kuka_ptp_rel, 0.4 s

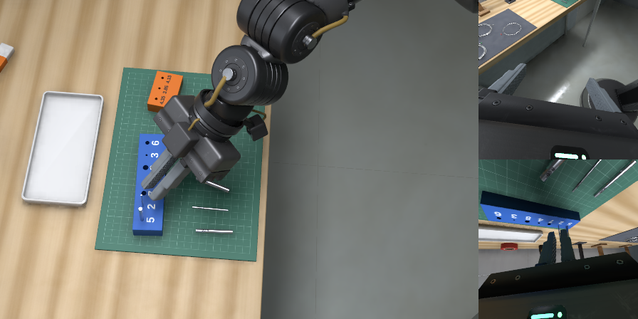R joints -25 81 26 95 -48 -13 87, 499 -675 55, 67 -10 -74, 10 99 -5, 10. L joints 75 38 -57 102 -66 20 -127, 530 79 189, -3 -83 -56, -96 17 -20, 110. Torso joints 638. Camera 765 -274 1015, -35 -33 -88, -75 66 5

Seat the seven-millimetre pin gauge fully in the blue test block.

R: PTP_REL {A1 -9.91, A2 -8.88, A3 19.00, A4 10.41, A5 -9.83, A6 -12.60, A7 -32.26}
R: GRIP(24.6)
L: PTP_REL {A1 0.00, A2 -0.02, A3 -0.02, A4 -0.06, A5 0.00, A6 0.01, A7 -0.04}
